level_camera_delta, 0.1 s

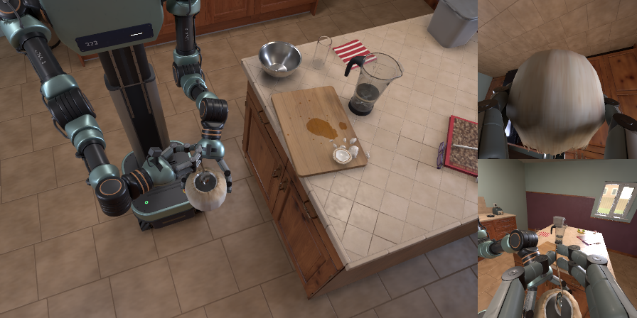R -86 785 501, 74 16 66, 67 -15 -72, 0, tips 0 -10 145, 12 6 146, -12 5 146. L -65 991 501, -8 63 -77, 100 0 -10, 120, tips 0 68 146, 12 -68 147, -12 -70 147. Camera 1234, 3 85 52, 100 -3 0

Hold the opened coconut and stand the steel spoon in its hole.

R494528506495500496500t500514494i500488494m500489495 L500498501500500500485t500465503i500529504m500522505
